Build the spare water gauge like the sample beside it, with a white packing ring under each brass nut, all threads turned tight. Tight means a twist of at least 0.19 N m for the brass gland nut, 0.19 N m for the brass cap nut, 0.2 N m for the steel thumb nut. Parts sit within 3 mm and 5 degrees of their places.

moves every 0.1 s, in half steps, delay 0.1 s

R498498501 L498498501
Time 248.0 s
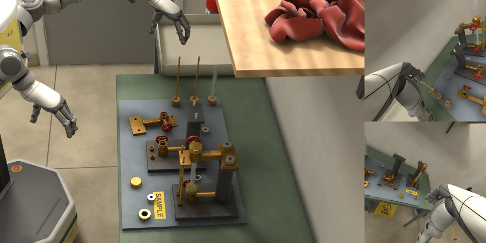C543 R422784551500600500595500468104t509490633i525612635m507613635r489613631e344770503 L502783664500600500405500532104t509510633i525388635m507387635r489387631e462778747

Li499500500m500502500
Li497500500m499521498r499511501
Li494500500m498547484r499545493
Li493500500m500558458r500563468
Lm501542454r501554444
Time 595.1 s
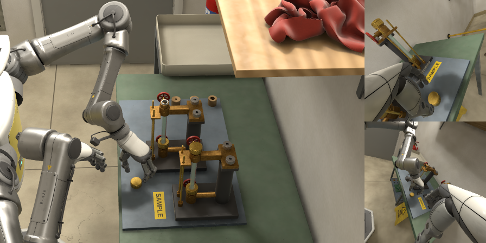C543 R445790508500600500570500571104t509490633i525612635m507613635r489613631e425786418 L481847562501600500409501542051t513483634i526415635m506416635r489456571e458764657

L499530503498500501500
L498532504
L498528504
L498522501e506516494
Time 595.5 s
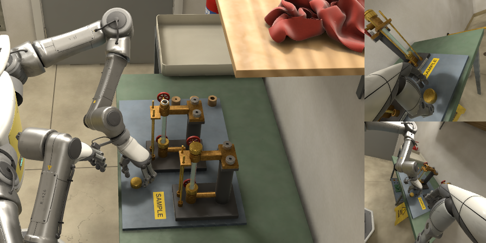C543 R445790508500600500570500571104t509490633i525612635m507613635r489613631e425786418 L481855562500600500409500542051t513483634i526415635m506416635r489456571e460772657

L498512501
hold
hold
hold
Lt501496500i500503500m500504500
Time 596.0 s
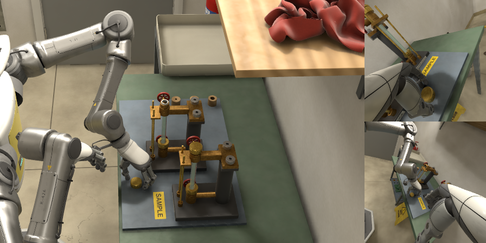C543 R445790508500600500570500571104t509490633i525612635m507613635r489613631e425786418 L481856562500600500409500542051t513483634i526415635m506416635r489456571e460773657

Lt501494500i500505500m500505500
Lm500505500
Lt501496500i500505500m500505500
Lt501496500i500505500m500505500
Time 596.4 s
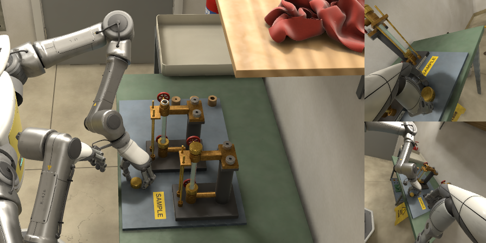C543 R445790508500600500570500571104t509490633i525612635m507613635r489613631e425786418 L481857562500600500409500542041t514478634i526420635m506421635r489456571e460773657

Lm500505500
Lt501496500i500505500m500505500
Lt501496500i500504500m500505500
Lt500501500i500505500m501500500
Lt500496499i500501500m500502499
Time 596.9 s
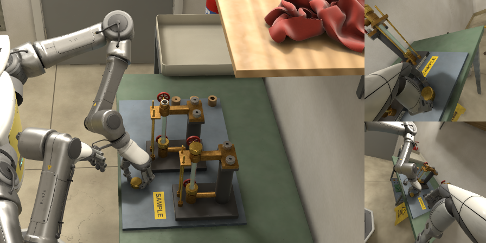C543 R445790508500600500570500571104t509490633i525612635m507613635r489613631e425786418 L481856562500600500409500542033t514475634i526426636m506427636r489456571e460772657

Lt501491498i499502499m500504498r500500498
Lt501487497i499503499m500505498r500500497
Lt501488498m500505498r500500497
Lt501489498i499505499m500506498r500500497
